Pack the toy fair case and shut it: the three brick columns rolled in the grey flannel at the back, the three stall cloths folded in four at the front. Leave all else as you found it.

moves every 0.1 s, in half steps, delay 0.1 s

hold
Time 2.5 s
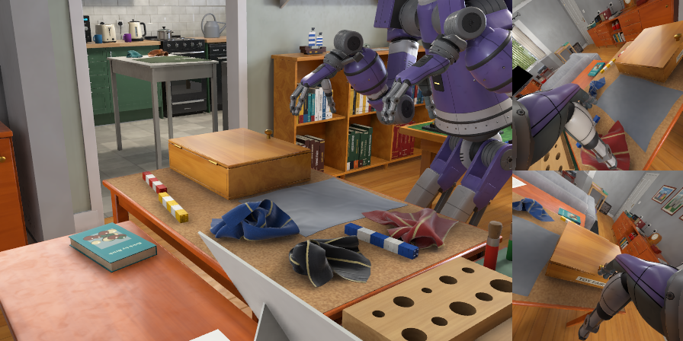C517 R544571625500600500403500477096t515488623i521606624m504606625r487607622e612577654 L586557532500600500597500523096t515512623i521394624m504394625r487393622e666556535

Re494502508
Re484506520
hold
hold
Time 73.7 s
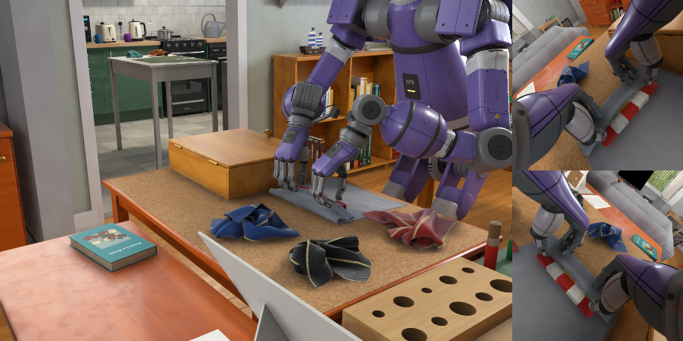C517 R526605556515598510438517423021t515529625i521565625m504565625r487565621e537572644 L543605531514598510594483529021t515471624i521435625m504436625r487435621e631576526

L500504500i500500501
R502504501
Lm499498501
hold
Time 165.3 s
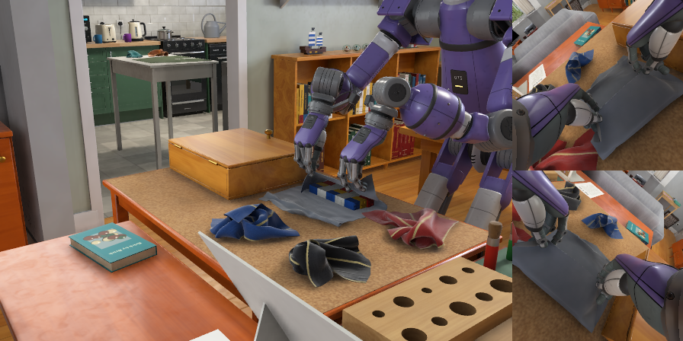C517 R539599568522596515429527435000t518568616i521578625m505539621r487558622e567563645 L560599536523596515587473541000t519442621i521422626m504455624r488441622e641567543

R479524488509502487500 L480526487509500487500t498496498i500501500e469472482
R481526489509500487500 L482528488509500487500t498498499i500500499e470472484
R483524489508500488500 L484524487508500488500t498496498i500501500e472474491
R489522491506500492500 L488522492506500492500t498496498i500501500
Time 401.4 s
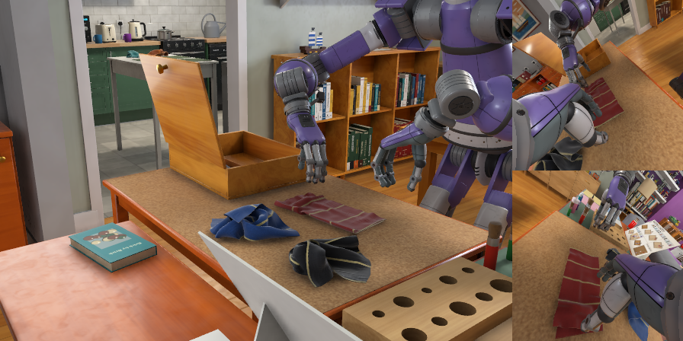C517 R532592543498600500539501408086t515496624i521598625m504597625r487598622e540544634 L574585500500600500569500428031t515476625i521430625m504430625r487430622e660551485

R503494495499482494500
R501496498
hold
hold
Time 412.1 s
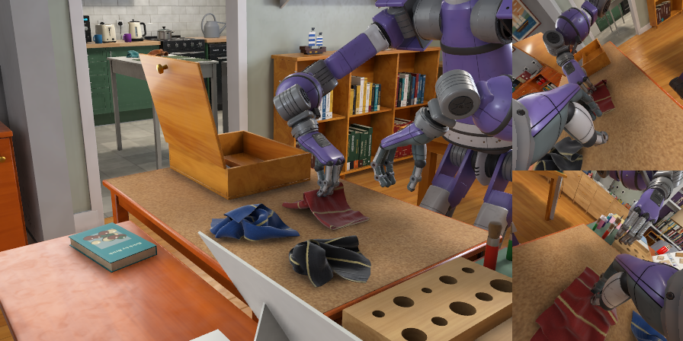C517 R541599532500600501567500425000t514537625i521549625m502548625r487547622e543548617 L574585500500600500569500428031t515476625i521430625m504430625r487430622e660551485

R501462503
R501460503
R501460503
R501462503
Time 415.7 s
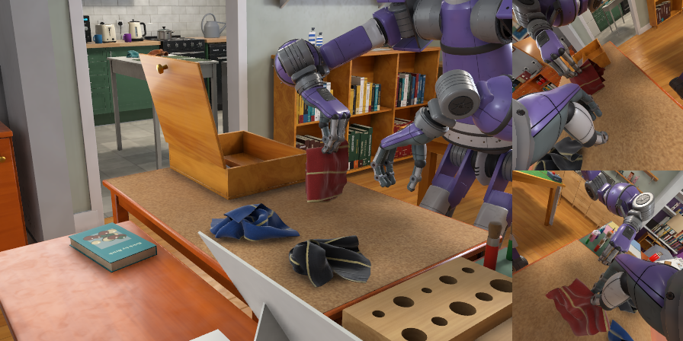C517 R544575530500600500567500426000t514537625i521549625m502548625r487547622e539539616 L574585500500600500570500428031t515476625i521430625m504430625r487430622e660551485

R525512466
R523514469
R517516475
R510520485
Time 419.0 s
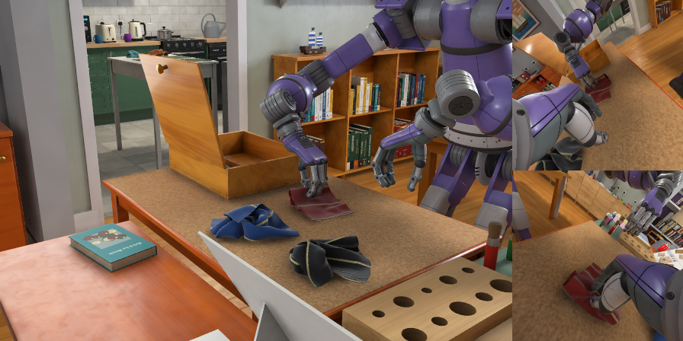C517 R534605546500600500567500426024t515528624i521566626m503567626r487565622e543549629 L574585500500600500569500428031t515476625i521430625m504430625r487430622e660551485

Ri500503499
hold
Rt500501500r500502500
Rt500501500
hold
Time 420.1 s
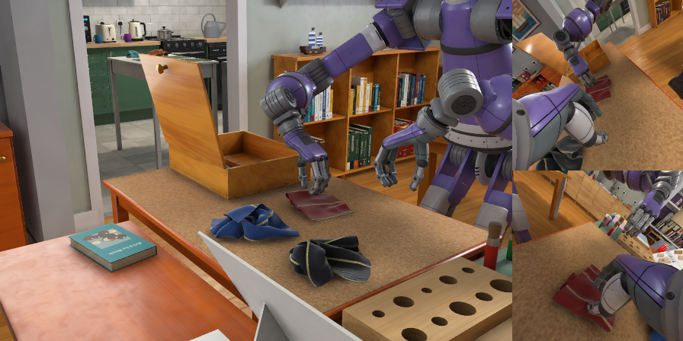C517 R534601546500600500567500426030t515524624i521569625m504570626r488570622e542547629 L575584498500600500569500428031t515476625i521430625m504430625r487430622e661550484

R504476493501512503500 L510492485
R507486490501522503500 L508494488
R506492487501532503500 L507496490
R506498487499536504500 L506498492
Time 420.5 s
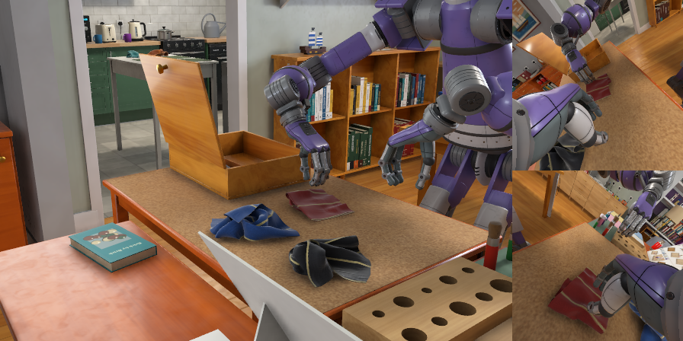C517 R535597544498600500558501418030t515524624i521569625m504570626r488570622e542547632 L577583495500600500569500428031t515476625i521430625m504430625r487430622e663549483

R507500486499538504500 L506498492
R508500484499538504500e503502514 L506498492
R508500484499538504500 L506496492
R507500486499538504500 L506496492
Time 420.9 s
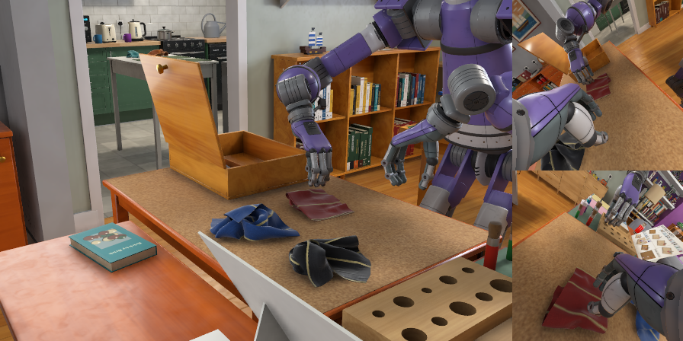C517 R536597541495600501534503406030t515524624i521569625m504570626r488570622e543548635 L578582493500600500569500428031t515476625i521430625m504430625r487430622e664548483

R507502486499540504500 L506496492
R508500484499538504500 L504498493
R508500484499538504500 L504498493
R508500484499538504500 L506498492
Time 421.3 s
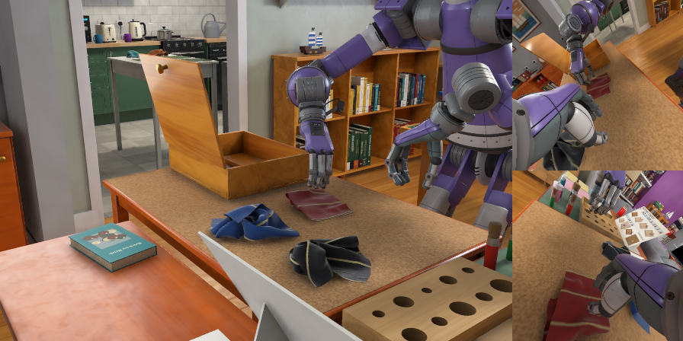C517 R537597538492600503507503400030t515524624i521569625m504570626r488570622e545551634 L579582492500600500569500428031t515476625i521430625m504430625r487430622e665547482

R507500486499538504500 L506496492
R508500484498540506500 L506496492
R508500484499540504500 L504496493
R508500484499538504500 L506498492
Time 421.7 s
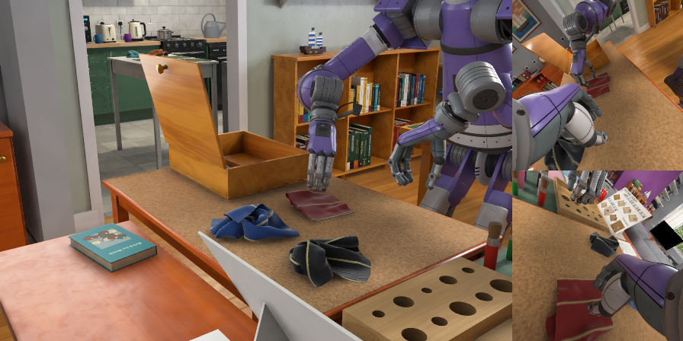C517 R539597535490599504479502402030t515524624i521569625m504570626r488570622e548555631 L580581490500600500569500428031t515476625i521430625m504430625r487430622e665547482

R506500484499538504500 L506498492
R506500484498538506500 L506498492
R508500484499540504500 L503496492
R508500484499538504500 L504496491
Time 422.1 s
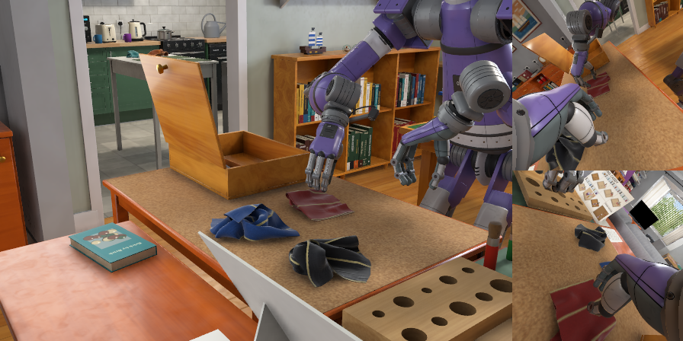C517 R540597532489599507453501411030t515524624i521569625m504570626r488570622e553560624 L582580488500600500569500428031t515476625i521430625m504430625r487430622e666546482

R507500486499538504500e518512459 L506496492
R507500486501538506500 L506498492
R506500484501538506500 L504498493
R507500483499538504500 L506498492
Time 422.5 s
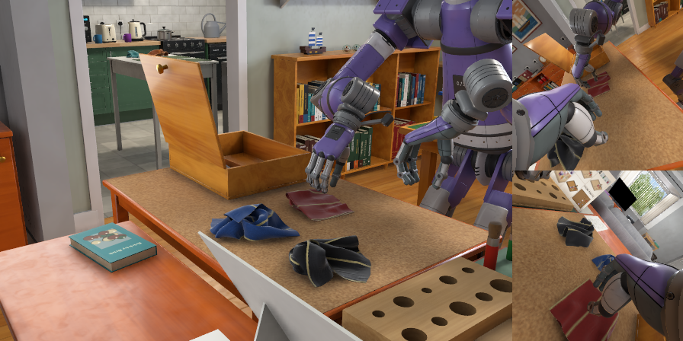C517 R542597529488599510431499428030t515524624i521569625m504570626r488570622e557563615 L582580487500600500569500428031t515476625i521430625m504430625r487430622e667545481

R508500484499538504500 L506498492
R506500487499530504500 L504498493
R504500491501522503500 L502498497
R502500497501512503500 L501498498
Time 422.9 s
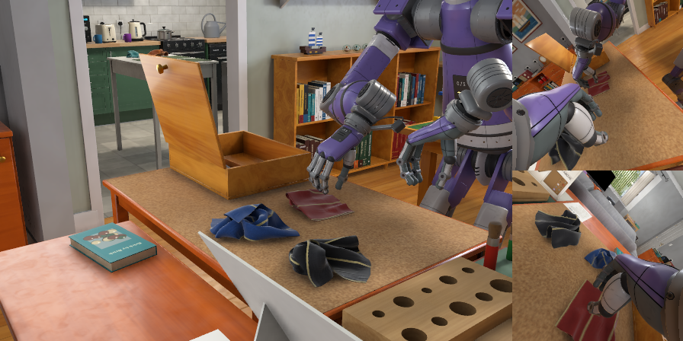C517 R543597526488598512416496446030t515524624i521569625m504570626r488570622e562564607 L583579485500600500569500428031t515476625i521430625m504430625r487430622e667545481

R501500498
hold
hold
R500506500
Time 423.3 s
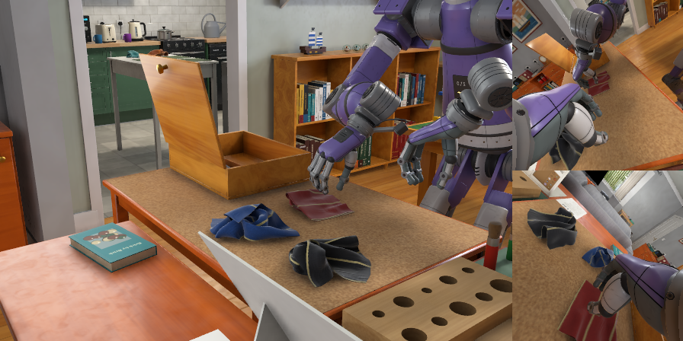C517 R543597526487598513414496449030t515524624i521569625m504570626r488570622e562564606 L584579485500600500569500428031t515476625i521430625m504430625r487430622e668545481

R500512500
R500520500501500498500
R498526499
R498528499
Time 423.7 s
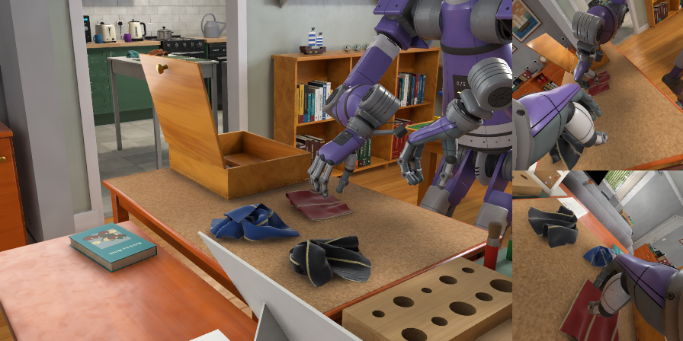C517 R543600526488598513414497449030t515524624i521569625m504570626r488570622e563565607 L584579485500600500569500428031t515476625i521430625m504430625r487430622e668545481

R500528500
R500526500
R500526500
R498524499
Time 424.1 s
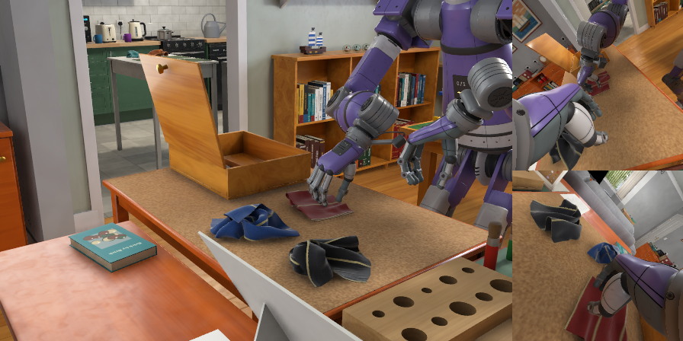C517 R543605526488598514414497449030t515524624i521569625m504570626r488570622e564567607 L584579485500600500569500428031t515476625i521430625m504430625r487430622e668545481

R498520499
R500516500e497498501
R500514500
R500512500
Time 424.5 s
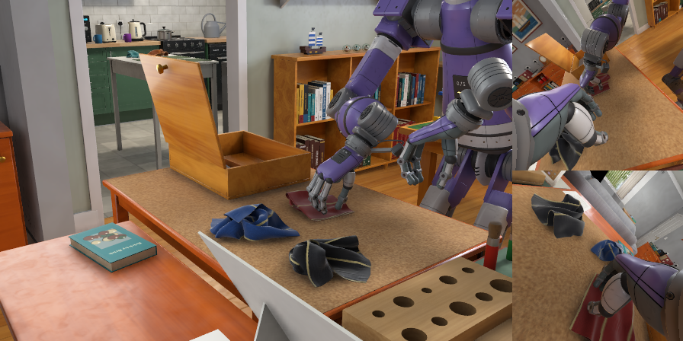C517 R543609526488598513414497449030t515524624i521569625m504570626r488570622e564567608 L584579485500600500569500428031t515476625i521430625m504430625r487430622e668545481

R500508500
hold
R500502500
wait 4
R500504500t500499500
hold
R499506502
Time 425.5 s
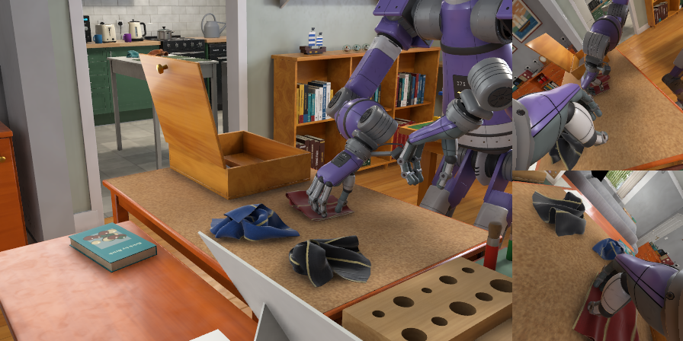C517 R543611526488598513414497449030t514524624i521569625m504570626r488570622e565567608 L584579485500600500569500428031t515476625i521430625m504430625r487430622e668545481

hold
hold
Ri500500501
Rt501499501
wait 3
Ri500501500
Rt501503500i500496500m500497500r500497500
Rt501506500i500493500m500495500r500494500
R499506502m500495500
Rt500507500i500492500m500494500r500494500
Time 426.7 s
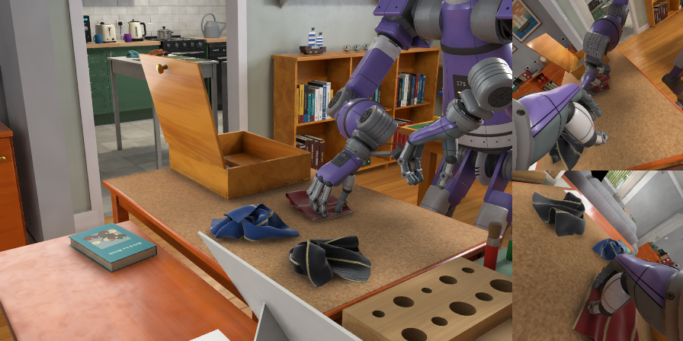C517 R543611526488598513414497449024t515527625i521565626m504566626r488566622e565567608 L584579485500600500569500428031t515476625i521430625m504430625r487430622e668545481

Rt500506499i500492499m500494499r500494500
R500504500t501506499i500492499r500494500
Rt501507499i500492499m500495500r500494500
R499504502i500494500r500494500
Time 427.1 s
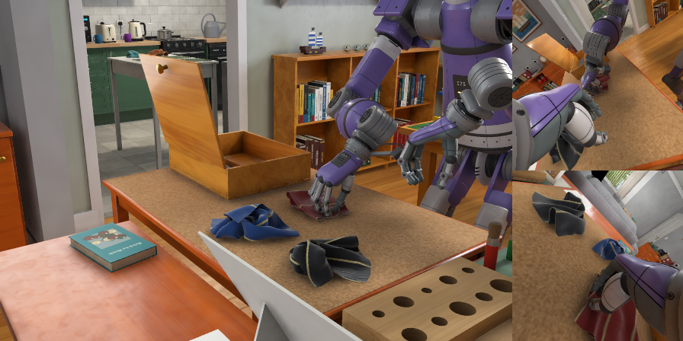C517 R543611526488598513414497449012t514532624i521557626m504560625r488559622e565567608 L584579485500600500569500428031t515476625i521430625m504430625r487430622e668545481

R499506502t501505500i500494500m500496501r500494500
Rt501506500i500493499m500495500r500494499
Rt501502500i500493498m500494500r500494499
Rm500494499r500494500
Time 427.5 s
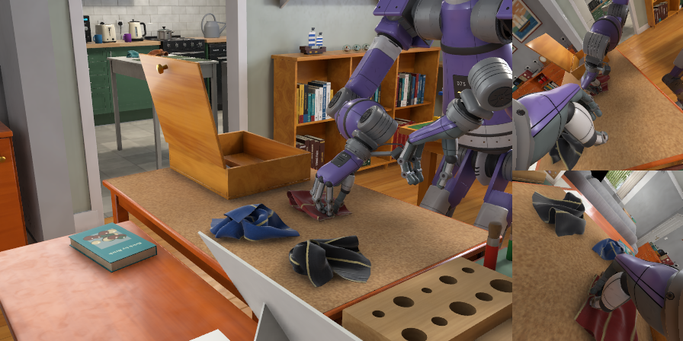C517 R543611526488598513414496449002t514535625i521551626m504555626r488552622e565567608 L584579485500600500569500428031t515476625i521430625m504430625r487430622e668545481

Ri500497499m500494500
Rm500494499
R502504501t501506498m500499499
Rt502519494i499491496m500496497
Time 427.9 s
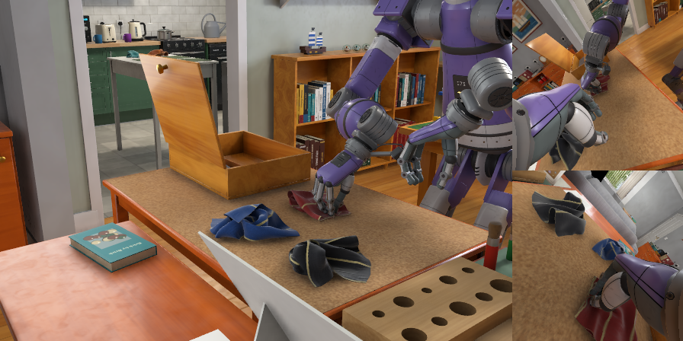C517 R542611526488598513414496449000t514534625i521549625m504550626r488547622e565567608 L584579485500600500569500428031t515476625i521430625m504430625r487430622e668545481

R502506501t504530488i498485493m500493495
Rt505534485i497482491m501490495
hold
R499506502
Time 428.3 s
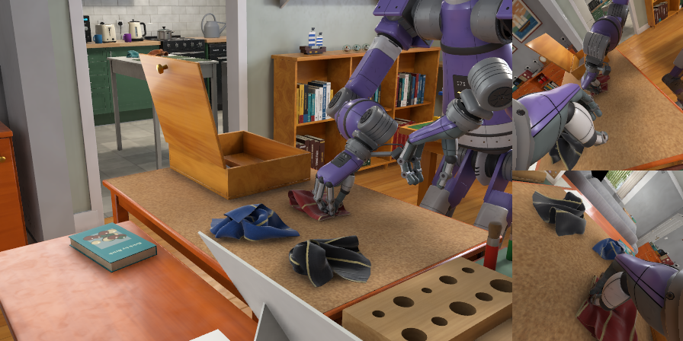C517 R543611526488598513414497449000t515538624i521549625m504551625r488547622e565567608 L584579485500600500569500428031t515476625i521430625m504430625r487430622e668545481

hold
R500506500
hold
hold
hold
hold
hold
R500504500
hold
R500506500
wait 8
R499496502
R499490502
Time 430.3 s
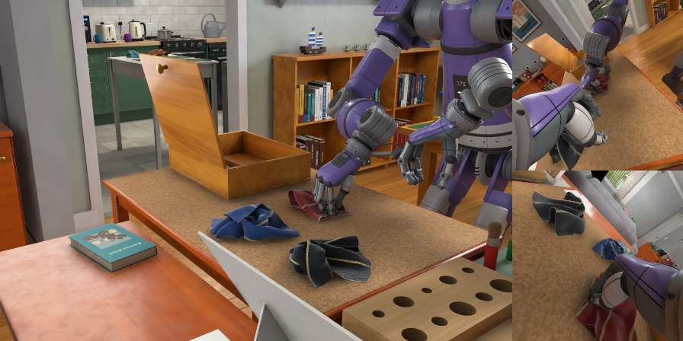C517 R543611526488598513414497449000t515538624i522549625m506552626r488547622e565567608 L584579485500600500569500428031t515476625i521430625m504430625r487430622e668545481

R498482503
R497474505
R496468507498500499500
R494468508498500496500
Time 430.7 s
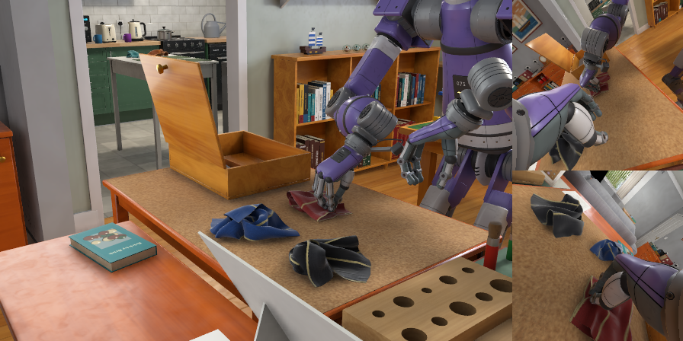C517 R542607527488598513414497449000t515538624i522549625m506552626r488547622e563566609 L584579485500600500569500428031t515476625i521430625m504430625r487430622e668545481

R494470513494500494500
R493472514493500493500
R491474518491502492500
R491474518491500492500
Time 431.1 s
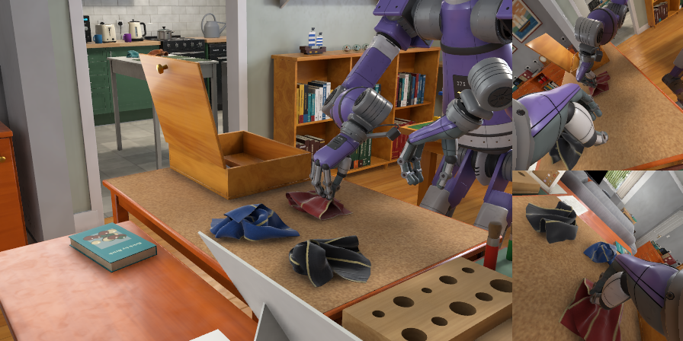C517 R541600529493599509414498449000t515538624i522549625m506552626r488547622e561566613 L583579485500600500569500428031t515476625i521430625m504430625r487430622e668545481

R489474519491500492500
R491476518491500492500
R493480514491502492500
R495484511494500494500
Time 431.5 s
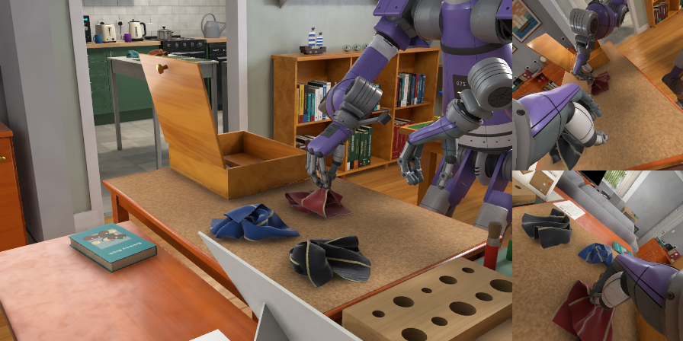C517 R539595532498600502414500450000t515538624i522549625m506552626r488547622e560566618 L583579485500600500569500428031t515476625i521430625m504430625r487430622e668545481

R497492505497500498500
hold
R500500500
hold
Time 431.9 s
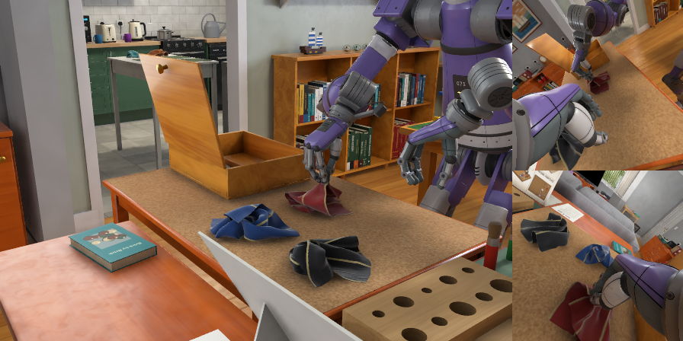C517 R539594533500600500414500450000t515538624i522549625m506551626r488547622e559566619 L584579485500600500569500428031t515476625i521430625m504430625r487430622e668545481

Re494496501
R502506497
R504512493
R508520488
R508524484
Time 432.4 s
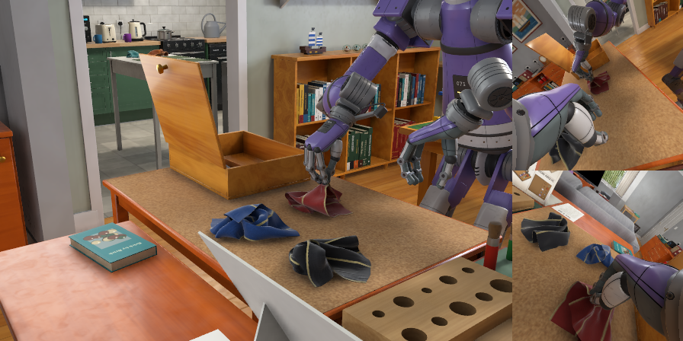C517 R539595533500600500413500450000t515538624i522549625m506551626r488547622e560566618 L583579485500600500569500428031t515476625i521430625m504430625r487430622e668545481

R509526482
R508526484
R508526484
R510526485502500501500
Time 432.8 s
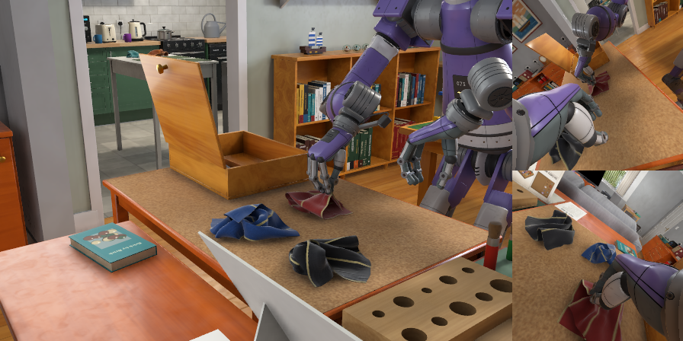C517 R541601529500600500414500450000t515538624i522549625m506551626r488547622e562567616 L583579485500600500569500428031t515476625i521430625m504430625r487430622e668545481

R509526487502500504500
R508526488504500505500
R507524490504500505500
R504522493502500504500
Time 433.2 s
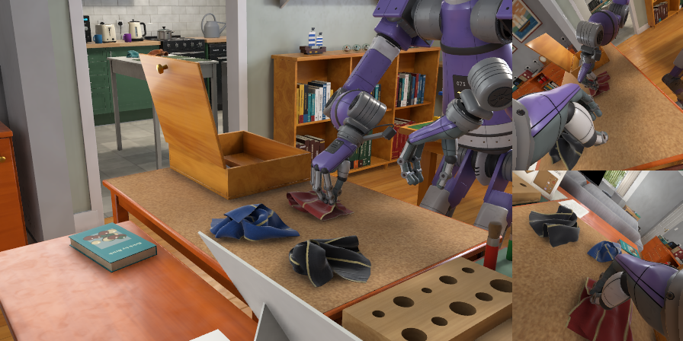C517 R543606526498600503413499450000t515538624i522549625m506551626r488547622e564568613 L584579485500600500569500428031t515476625i521430625m504430625r487430622e668545481

R503520495
R502516497502500501500
R500512500
R500508500
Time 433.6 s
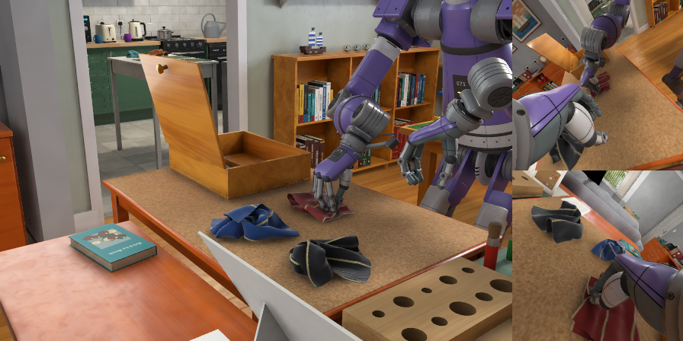C517 R543610526496600504414499450000t515538624i522549625m506551626r488547622e566569612 L583579485500600500569500428031t515476625i521430625m504430625r487430622e668545481

R499506502
hold
hold
hold
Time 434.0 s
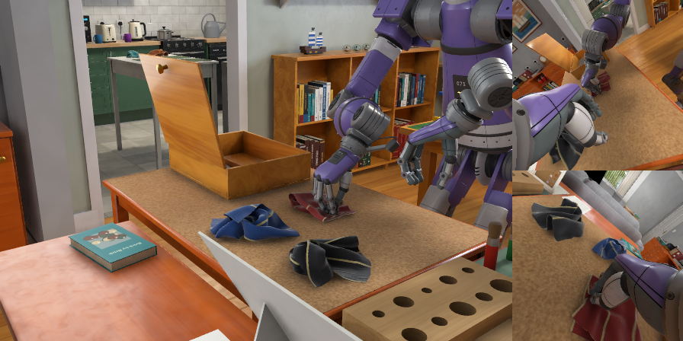C517 R543610526496600504414499450000t515538624i522549625m506551626r488547622e566569612 L584579485500600500569500428031t515476625i521430625m504430625r487430622e668545481

Rt504530485i497483491
Rt502519491i498492496m499498497r499507501
Rt500497498i500515502m498513500r499521502
Rt500481500i500522501m499523501r499530501
Rt501476501i500526500m499520500r500521500
Rm500515500r501508498
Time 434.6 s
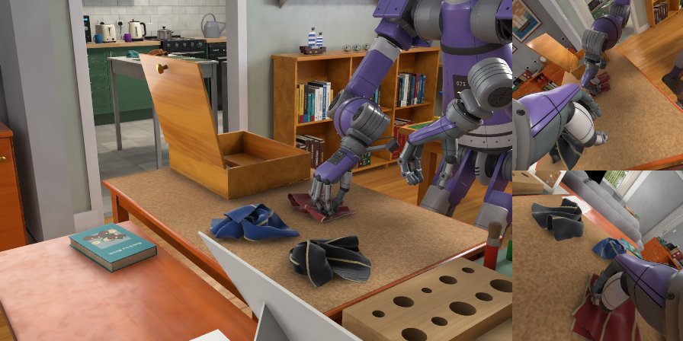C517 R543611526496600504413499450019t515531623i521564626m504567626r486570624e566569612 L584579485500600500569500428031t515476625i521430625m504430625r487430622e668545481

Rt500492500i500509499r501504498
Rt500498500i500502500
Rm500501500
Rr500501500
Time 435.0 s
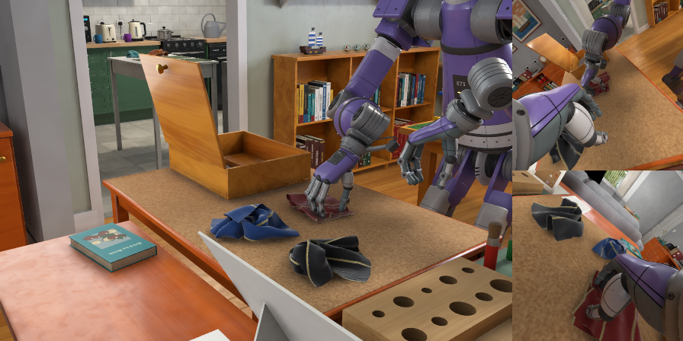C517 R543611526496600504413499450044t515517624i521577625m504576625r487576621e566569612 L583579485500600500569500428031t515476625i521430625m504430625r487430622e668545481

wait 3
R500502500
hold
R500502500
hold
R500502500
hold
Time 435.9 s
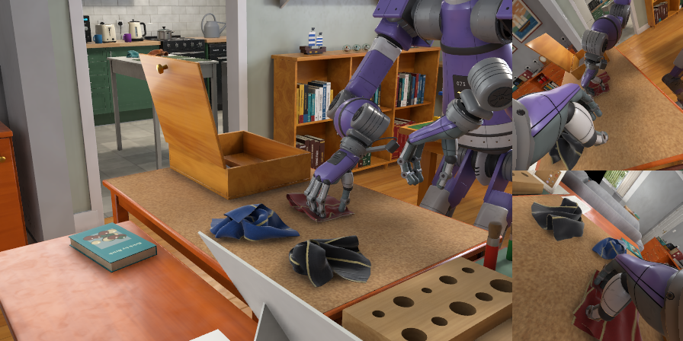C517 R543611526496600504413499450044t515517624i521576626m504576625r487577621e566569612 L584579485500600500569500428031t515476625i521430625m504430625r487430622e668545481

R500502500
hold
Rt500501501
hold
hold
hold
Rt500501500
R500500500
hold
Rt500500499
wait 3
R499496502498500499500
R498490503495500497500
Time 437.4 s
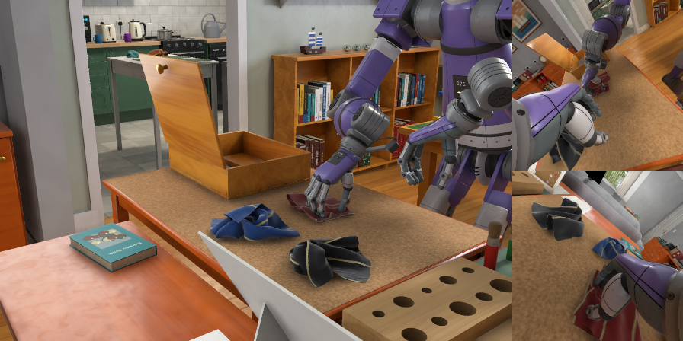C517 R543611526496600504413499450044t515518624i521576626m504576625r487577621e566569612 L584579485500600500569500428031t515476625i521430625m504430625r487430622e668545481

R495488504493500496500
R496488507496500495500
R497496505498500496500
R498502503
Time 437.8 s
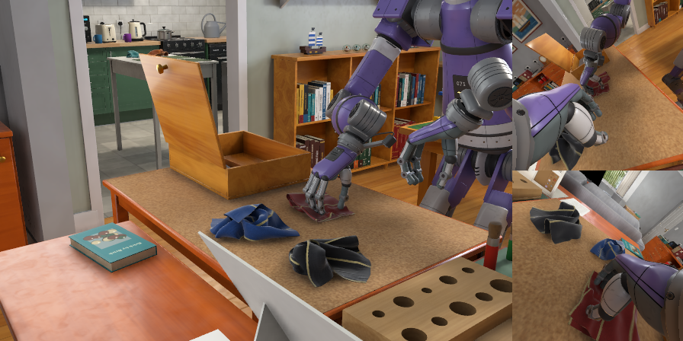C517 R543608527499600501413500450044t515518624i521576626m504576625r487577621e565569615 L583579485500600500569500428031t515476625i521430625m504430625r487430622e668545481

R499510502498500499500
R500512500
R500510500
R501506498
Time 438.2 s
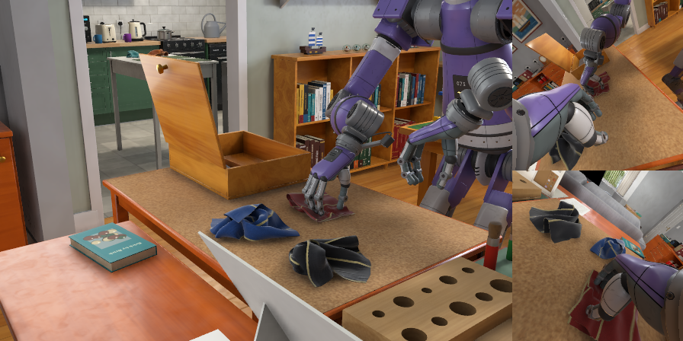C517 R542610527500600500413500450044t515518624i521576626m504576625r487577621e565569615 L584579485500600500569500428031t515476625i521430625m504430625r487430622e668545481

R500504500
hold
hold
hold
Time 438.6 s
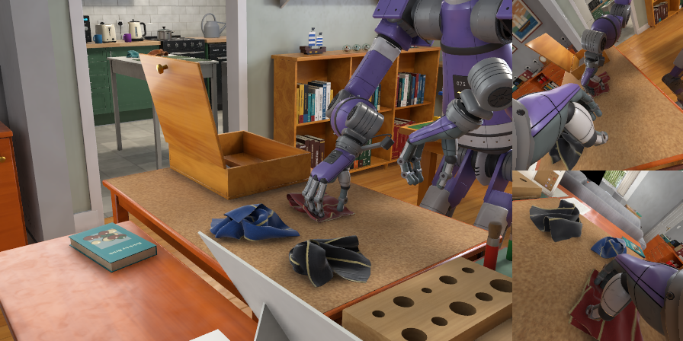C517 R542611527500600500414500450044t515518624i521576626m504576625r487577621e565569615 L584579485500600500569500428031t515476625i521430625m504430625r487430622e668545481

R500502500
R500506500
R500508500
R500510500
hold
Rt500500501
R502508501
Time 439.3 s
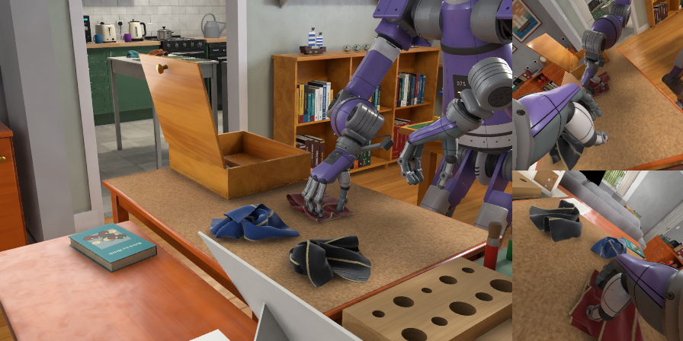C517 R542611527500600499413499450043t515517625i521576626m504576625r487577621e566569615 L584579485500600500569500428031t515476625i521430625m504430625r487430622e668545481

Rt500501501
hold
Rt501500500
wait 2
Rt501505500i500494500m500495500r500495500
hold
Ri500494500r500495500
Rt500506500i500494500m500495500r500495500
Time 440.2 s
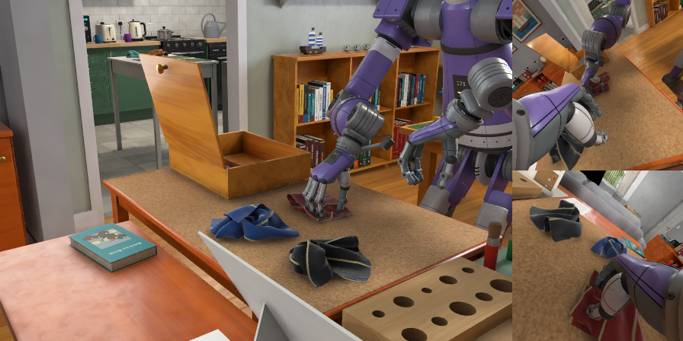C517 R542611527500600499414500450038t515519625i521572626m504572625r487573621e566569615 L584579485500600500569500428031t515476625i521430625m504430625r487430622e668545481

R499508502i500494500r500495500
Rt500506500i500494500m500495501r500495500
Rt501506499i500493499m500495500r500495500
Rt501507500i500493500m500495500r500495500
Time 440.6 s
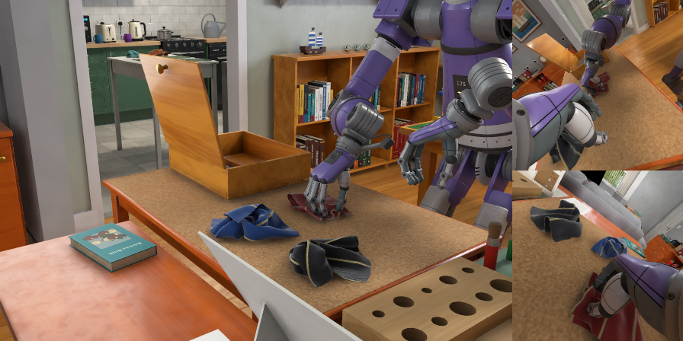C517 R542611527500600499414500450029t514522625i521566626m504567625r487567621e566569615 L584579485500600500569500428031t515476625i521430625m504430625r487430622e668545481

Rt501506500i500494500m500495500r500495500
Rt500505500i500495500m500495500r500495500
Rt500507500i500494500m500495500r500495500
Rt500507500i500494500m500495500r500495500
